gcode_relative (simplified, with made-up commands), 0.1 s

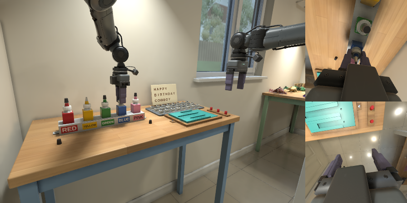R 220 -250 180, 0 0 -100, 0 -100 0, 94. L 511 209 110, 1 0 -100, 100 1 1, 29. Base. Camera -165 485 269, 81 -55 -22, -56 -83 2

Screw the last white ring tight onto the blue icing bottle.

T2 G91 G1 X0.0 Y0.0 Z0.0 A0.0 B0.0 C0.0 S44.4
